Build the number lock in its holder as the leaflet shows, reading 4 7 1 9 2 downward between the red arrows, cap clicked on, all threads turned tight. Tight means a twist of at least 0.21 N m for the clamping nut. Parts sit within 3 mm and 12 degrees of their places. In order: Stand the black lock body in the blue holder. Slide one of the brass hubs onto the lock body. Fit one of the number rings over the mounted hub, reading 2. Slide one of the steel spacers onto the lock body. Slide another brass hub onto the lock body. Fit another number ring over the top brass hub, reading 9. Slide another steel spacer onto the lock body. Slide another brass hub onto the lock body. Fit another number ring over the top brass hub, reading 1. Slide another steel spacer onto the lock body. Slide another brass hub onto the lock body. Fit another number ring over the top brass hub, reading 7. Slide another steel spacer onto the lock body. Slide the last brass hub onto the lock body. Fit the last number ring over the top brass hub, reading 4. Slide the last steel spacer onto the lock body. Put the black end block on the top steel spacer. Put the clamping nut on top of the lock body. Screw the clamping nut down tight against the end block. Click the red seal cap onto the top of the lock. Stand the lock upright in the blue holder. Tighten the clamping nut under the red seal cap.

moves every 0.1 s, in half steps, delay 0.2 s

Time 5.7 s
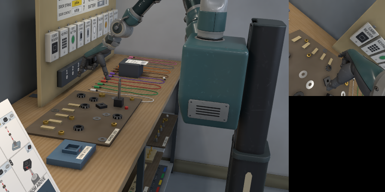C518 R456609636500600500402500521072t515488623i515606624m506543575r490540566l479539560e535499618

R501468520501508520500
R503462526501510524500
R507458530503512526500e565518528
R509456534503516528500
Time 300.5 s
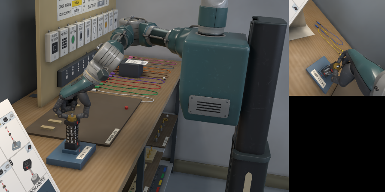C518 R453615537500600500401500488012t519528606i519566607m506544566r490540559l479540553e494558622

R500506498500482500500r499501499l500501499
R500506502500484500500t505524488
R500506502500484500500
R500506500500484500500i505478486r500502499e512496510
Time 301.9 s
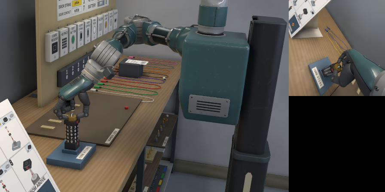C518 R453616537500600500406500466014t518527606i517567608m506545563r490543556l478542551e498557625

hold
Rt500499500m500499504r500498502l500498502
Rm500499506r500497503l500498503
Rm500500506r500497504l500499502
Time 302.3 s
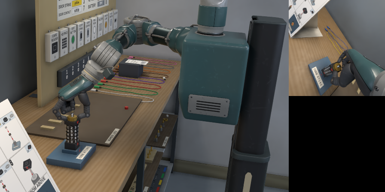C518 R453616537500600500406500467020t517523606i517571608m506545563r490543556l478542551e498558626

Rt499500500m500500505r500499506l501498503
Rm500500504l501498503
Rm500500503l501498503
Rm500500502r500500502l500500502
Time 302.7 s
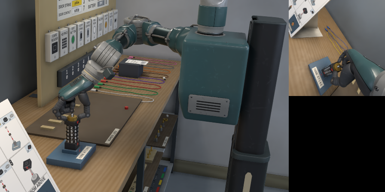C518 R453616537500600500406500466019t517523606i517571608m506544570r490540561l478540554e498558626

Rr500500502
Rm500500501r500500502l500500501
Rl501500502
hold
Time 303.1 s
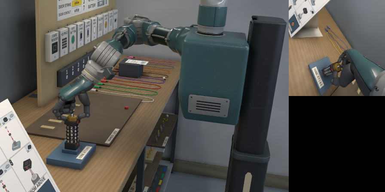C518 R453616537500600500406500466019t517523606i517571608m506544573r490540565l478538558e498558625

Rl500501501
hold
hold
hold
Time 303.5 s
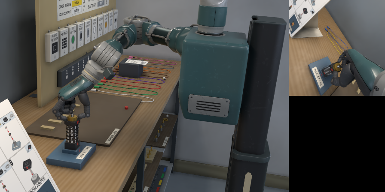C518 R453616537500600500406500466019t517523606i517571608m506544574r490540566l478539559e498558625

R500496500t501504500i501496499
R500492500502498500500t501509500i501490500
Rt500505500i500497499
R502496498t500508497i501493496m500500498r500501498l501500498
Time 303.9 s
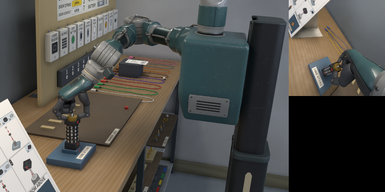C518 R453615537500600501406500466014t517527606i517567608m506544574r490540566l478539559e498557626

Rt501516492i503485491m500500497r500500497
Rt502522489i504480488m500500497r500500497l501500497
R500502496m500500497r500500497
R500506496t503524487i504477487m500500497r500500497l500500498
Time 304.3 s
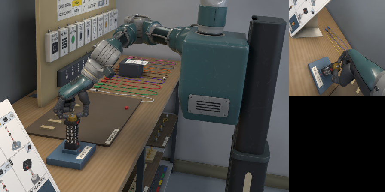C518 R453615538500600501406501466012t517528607i517566607m506544571r490540564l479539558e498557626

R502506496500494500500m500500497r500500497l500500498
R502506496500488500500m500500497r500500497l500501498
R500506498500486500500m500500497r500501497l501501498
R500506498500486500500
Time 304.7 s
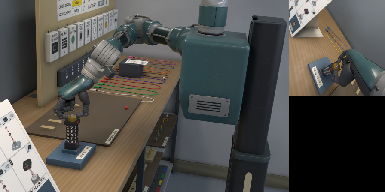C518 R453615537500600501407500463011t517529607i518566608m506544568r490540560l479539555e498557626

R502506496500486500500m500500497r500501498l500501498
R502506496500488500500
R502506496500488500500
R502506496500486500500m500501499r499501499l500501499
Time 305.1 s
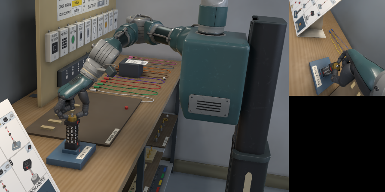C518 R453615537500600501411500454011t519529607i518566608m506544564r490541557l479541552e499557627

R502506496498486500500
R502506498500486500500
hold
hold
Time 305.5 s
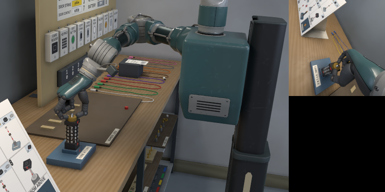C518 R453615537500600500415500447012t520529607i518566608m506545563r490542556l478542551e501556628

hold
Rt499513494i502487494
Rt501500500i500499500
Rt500499500i500501500
Rt500498500i500502500
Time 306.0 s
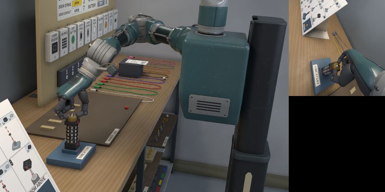C518 R453615538500600501417500445012t520529607i517566608m506545563r490542556l478542551e501556628

R502502496t499498500i500503500
Rt500497501i500503500
Rt500496501i500503500
Rt499498500m500500502r500500501l500499501
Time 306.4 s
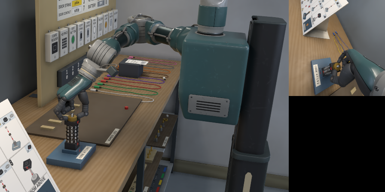C518 R453616537500600501417501445016t520526607i517569608m506545563r490542556l478542551e501557628

Rt498499499m500499506r500500502l500500503
Rt498500499m500498507r500499506l500499504
Rt498500500m500499507r500499504l501497504
Rm500500505l501497504
Rt499500500m500500504r500500502
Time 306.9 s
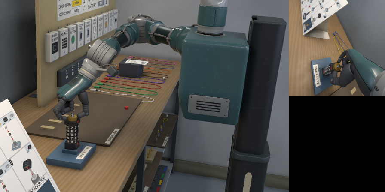C518 R453616537500600501417501445019t518523607i517571608m506544568r490541559l478541554e501557628

Rm500500502l500500503
Rr500500502
R502498496r500500502
R502494496r500500502
R502492496e502492502
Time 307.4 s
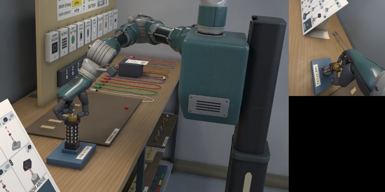C518 R453616537500600501417501445019t517523607i517571608m506543574r490541563l478539559e501557628

R502494496500498500500e502490502
hold
R500500498
R500502498500496500500
